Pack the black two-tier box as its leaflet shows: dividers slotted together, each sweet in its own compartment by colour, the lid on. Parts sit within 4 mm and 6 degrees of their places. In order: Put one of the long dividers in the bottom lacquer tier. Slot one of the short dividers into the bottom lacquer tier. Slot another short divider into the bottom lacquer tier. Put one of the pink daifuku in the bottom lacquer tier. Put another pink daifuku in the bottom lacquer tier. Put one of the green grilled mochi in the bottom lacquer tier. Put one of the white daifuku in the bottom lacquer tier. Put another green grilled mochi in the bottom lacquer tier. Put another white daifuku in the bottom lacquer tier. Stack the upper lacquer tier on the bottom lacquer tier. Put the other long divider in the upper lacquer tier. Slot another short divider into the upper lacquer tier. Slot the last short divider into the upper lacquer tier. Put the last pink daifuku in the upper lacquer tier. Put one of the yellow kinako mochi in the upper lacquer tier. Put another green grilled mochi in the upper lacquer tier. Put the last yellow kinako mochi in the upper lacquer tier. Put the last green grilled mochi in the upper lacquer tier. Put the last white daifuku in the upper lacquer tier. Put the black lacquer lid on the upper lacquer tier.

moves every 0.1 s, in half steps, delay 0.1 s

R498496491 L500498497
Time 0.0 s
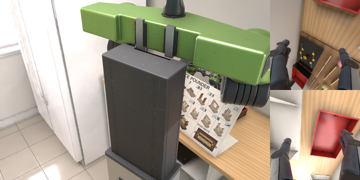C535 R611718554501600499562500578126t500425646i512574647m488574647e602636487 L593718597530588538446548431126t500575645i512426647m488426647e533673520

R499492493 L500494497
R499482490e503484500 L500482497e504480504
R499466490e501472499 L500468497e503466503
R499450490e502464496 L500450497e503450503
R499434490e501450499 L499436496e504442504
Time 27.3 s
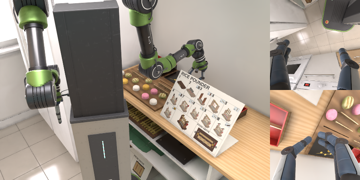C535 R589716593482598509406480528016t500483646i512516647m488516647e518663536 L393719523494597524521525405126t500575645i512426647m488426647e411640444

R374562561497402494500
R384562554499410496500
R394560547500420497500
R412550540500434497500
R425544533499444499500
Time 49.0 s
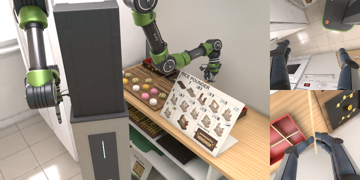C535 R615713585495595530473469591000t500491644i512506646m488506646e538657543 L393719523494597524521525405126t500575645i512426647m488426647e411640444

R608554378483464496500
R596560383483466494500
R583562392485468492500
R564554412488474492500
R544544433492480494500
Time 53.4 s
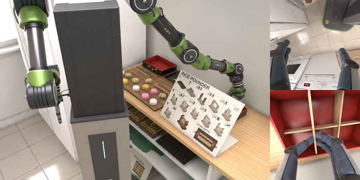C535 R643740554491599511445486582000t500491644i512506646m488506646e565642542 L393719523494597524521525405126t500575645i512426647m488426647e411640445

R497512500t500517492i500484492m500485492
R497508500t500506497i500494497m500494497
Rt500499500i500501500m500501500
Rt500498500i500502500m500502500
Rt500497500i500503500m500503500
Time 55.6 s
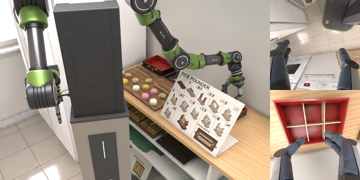C535 R638721559490599510441486579052t500464646i512534647m488534646e552651541 L393719522494597524521525405126t500575645i512426647m488426647e411640444

R381446600496470504500
R373462602496470501500
R366478600494470500500
R362492595494470500500
R358502591494470500500
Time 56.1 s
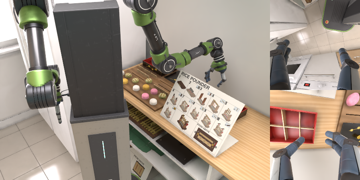C535 R615710579489599504426489567055t500463646i512535647m488535646e535658543 L393719523494597524521525405126t500575645i512426647m488426647e411640444

R357510584496470498500
R353518577494470497500
R350526566496470496500
R347532555497470497500
R344536545499470496500
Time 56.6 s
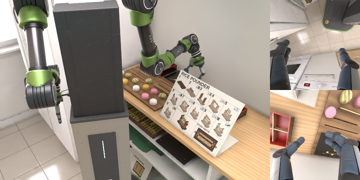C535 R584713596491600497413494549055t500463646i512535647m488535646e517663540 L393719523494597524521525405126t500575645i512426647m488426647e411640444

R343540532502470496500
R342544522503470494500
R342548511504472496500
R344552504506472495500
R356554499507474496500
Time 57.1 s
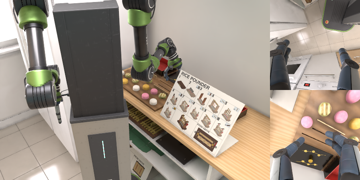C535 R556720602496600496405497532055t500463646i512535647m488535646e508665531 L393719523494597524521525405126t500575645i512426647m488426647e411640444

R371554495507476496500
R395546495506480497500
R422538495504484499500
R452524498
hold
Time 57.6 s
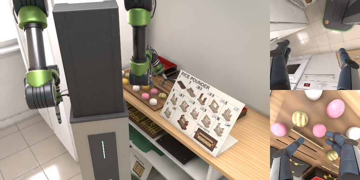C535 R531730601500600500401500516055t500463646i512535647m488535646e505665520 L393719523495597524521525405126t500575645i512426647m488426647e411640444

hold
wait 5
R500500500
hold
hold
R500518497501500499500
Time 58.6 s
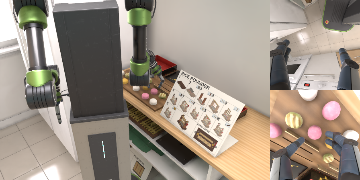C535 R529732601499600500401499515055t500463646i512535647m488535646e505665519 L393719523495597524521525405126t500575645i512426647m488426647e411640444

R502534496500500497500
R500542494
R500540497
R500528497
hold
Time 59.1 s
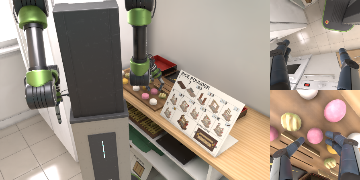C535 R529738601500600500401500515055t500463646i512535647m488535646e505665520 L393719523495597524521525405126t500575645i512426647m488426647e411640444

hold
Rt500504500i500496500m500496500
Rt500505500i500495500m500495500
Rt500505500i500495500
Rt500505500i500495500m500495500
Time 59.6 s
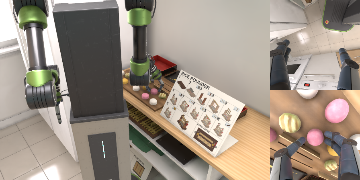C535 R529739601500600500401500515048t500467646i512532647m488532646e505665520 L393719523495597524521525405126t500575645i512426647m488426647e411640444

R500500500t500505500i500495500m500495500
Rt500506500i500495500m500495500
Rt500506500i500495500m500495500
Rt500501500i500495500m500501500
Rt500503499i500498500m500499500
Rt500506498i500496499m500496499
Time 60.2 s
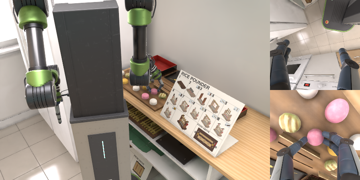C535 R529739601500600500401500515038t500472646i512526647m488528647e505665520 L393719523495597524521525405126t500575645i512426647m488426647e411640444

Rt500507498m500495499
Rt500505499i500497499
hold
Ri500496499
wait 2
R500490500t500505499
R500478500
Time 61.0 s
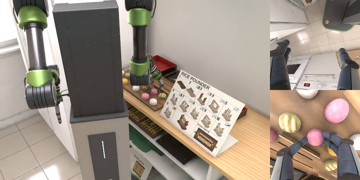C535 R529739601500600500401500515037t500473646i512526647m488527647e505665520 L393719523495597524521525405126t500575645i512426647m488426647e411640444

R506460500
R514446501500502500500t500506499
R545432502499510501500
R579426504496518501500i500495499m500495499
R613428503494524503500
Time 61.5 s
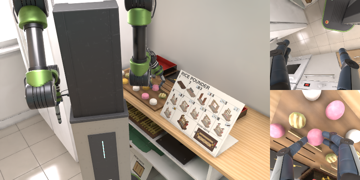C535 R535729601500600499402500519036t500473646i512526647m488527647e505665520 L393719522495597524521525405126t500575645i512426647m488426647e411640444

R637434499494528503500
R650442493494530503500t500506498
R656446488496532504500
R658450481496532504500
R658454475496532504500
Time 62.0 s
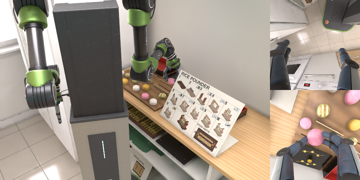C535 R563717600496600497408497538036t500473645i512526647m488527647e509664533 L393719523495597524521525405126t500575645i512426647m488426647e411640444

R659458469497532503500
R659462461498532504500
R657468452500532503500
R654476444500530503500
R652488435500530503500
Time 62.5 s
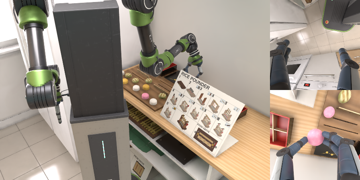C535 R591711594492600497417495556036t500473645i512526647m488527647e521662542 L393719523495597524521525405126t500575645i512426647m488426647e411640444

R651500431500530500500
R645516428499530499500
R638530423499530496500
R630550420497528494500
R619564416500528492500
